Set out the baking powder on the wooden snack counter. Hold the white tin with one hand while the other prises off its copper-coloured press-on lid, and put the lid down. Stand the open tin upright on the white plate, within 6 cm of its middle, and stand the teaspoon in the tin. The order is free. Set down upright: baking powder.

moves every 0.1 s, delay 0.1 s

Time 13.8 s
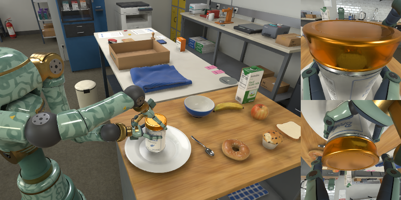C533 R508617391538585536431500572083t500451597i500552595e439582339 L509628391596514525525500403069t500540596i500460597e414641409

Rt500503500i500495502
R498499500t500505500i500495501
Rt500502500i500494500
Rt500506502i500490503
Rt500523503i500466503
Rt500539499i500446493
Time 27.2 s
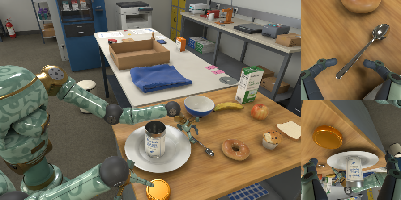C533 R491634342518585550406500535083t500443592i500557593e424616308 L554654407564573478467500406034t500522585i500477585e463629418

hold
L498499500
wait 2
L498500500
L498502500500500501500
L498503500
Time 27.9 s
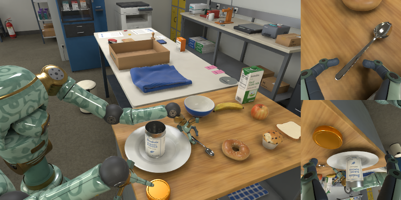C533 R491634342518585550406500535083t500443592i500557593e424616308 L554655407564573478467500406032t500522585i500479585e463629418

L498502500
L498502500
L498503500
L498498500
hold
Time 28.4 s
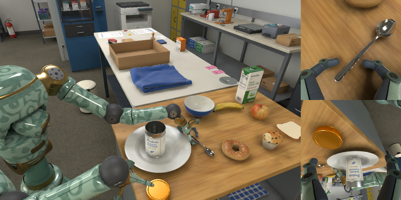C533 R491634342518585550406500535083t500443592i500557593e424616308 L554657407563574477467499406032t500521585i500479585e463628418

hold
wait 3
Lt500498500i500505500
Lt500497500
Li500505500
Lt500497500i500505500
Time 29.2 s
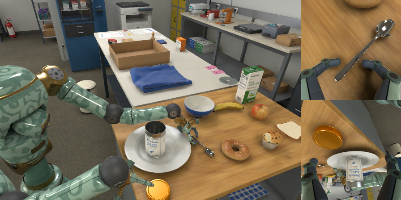C533 R491634342518585550406500535083t500443592i500557593e424616308 L554656407564574478467500406026t500520585i500482585e463629418

Lt500497500i500505500
Lt500497500i500505500
Lt500497500i500505500
Lt500496500i500505500
Lt500496500i500505500
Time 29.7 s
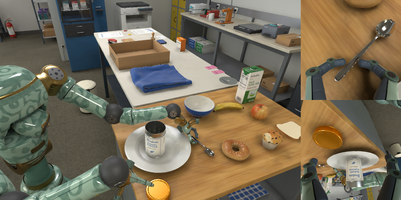C533 R491634342518585550406500535083t500443592i500557593e424616308 L554656407564574478467500406015t500515585i500489585e463629418

Lt500496500i500505500
Lt500496500i500505500
Lt500499498i500504497
Lt500497497i500507494
Lt500496498i500509494
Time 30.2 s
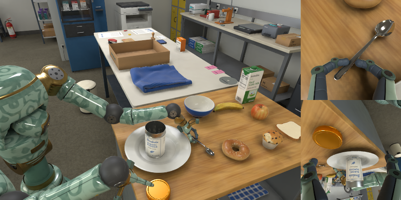C533 R491634342518585550406500535083t500443592i500557593e424616308 L554656407564574478467500406007t500511584i500493585e463629418

Li500506497
Lt500497499i500504499
Lt500497502i500499504
Lt500496501i500499503
Lt500496501
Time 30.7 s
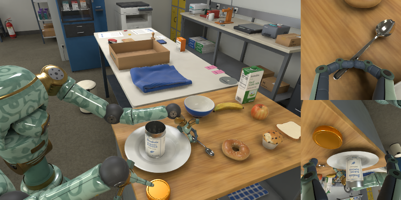C533 R491634342518585550406500535083t500443592i500557593e424616308 L554656407564574478467500406000t500507584i500499584e463629418

Lt500495500
L498498500t500497499
L498497500t500503500i500495501
L499496500t500513500i500486501
L499495500500501500500t500517500i500481499
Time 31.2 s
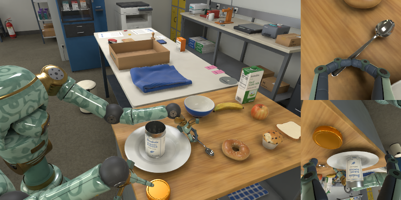C533 R491634342518585550406500535083t500443592i500557593e424616308 L554656407563574478467500406001t500507585i500495585e463628418

L499495501t500514499i500484499
L500497501501502501500t500508499
L500498501501503502500
L500498501501503502500
L500498501501503502500
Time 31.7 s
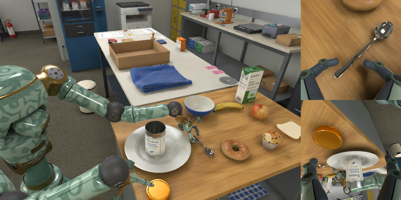C533 R491634342518585550406500535083t500443592i500557593e424616308 L555655408561576476463500407035t500524585i500477585e465625419

L500498501501503502500
L499499501
hold
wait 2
L498499500
L498501500500501500500
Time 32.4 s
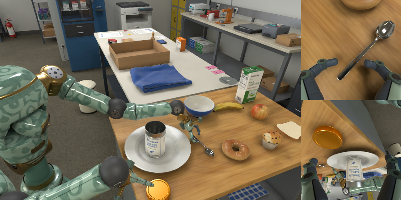C533 R491634342518585550406500535083t500443592i500557593e424616308 L555655408558577475461500408036t500524585i500477585e467622419

L498502500
L498502500500501500500
L498502500
L498503500
L498502500
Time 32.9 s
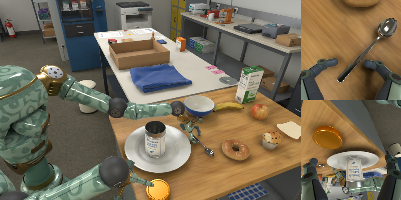C533 R491634342518585550406500535083t500443592i500557593e424616308 L556657408558577474459500409036t500524585i500477585e467621420

L497502500
L497503500
L497499500
L497498500
hold
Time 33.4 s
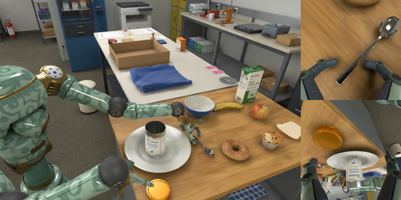C533 R491634342518585550406500535083t500443592i500557593e424616308 L556657408558577474459500409036t500524584i500477584e467621420

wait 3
Lt500499500i500501500
Lt500494500i500505500
hold
Lt500496500i500505500
Li500505500
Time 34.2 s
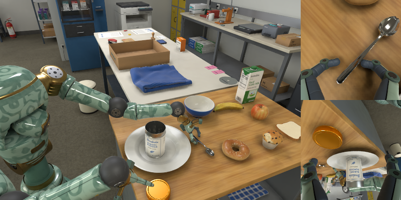C533 R491634342518585550406500535083t500443592i500557593e424616308 L556657408558577474459500409026t500518584i500481585e467621420

Li500505500
Lt500503500i500505500
Lt500504500i500505500
Li500505500
Li500505500
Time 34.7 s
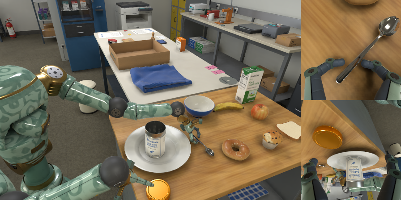C533 R491634342518585550406500535083t500443592i500557593e424616308 L556657408558577474459500409022t500521584i500488585e467621420

Li500505500
Li500505500
Li500505500
Li500505500
Li500505500
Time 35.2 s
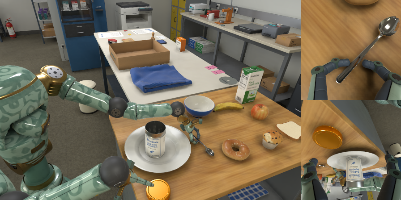C533 R491634342518585550406500535083t500443592i500557593e424616308 L556657408558577474459500409015t500521584i500495585e467621420

Lt500490498i500507496
Lt500482492i500515486
Lt500478486i500520476
Lt500488494i500514487
Lt500494499i500509495
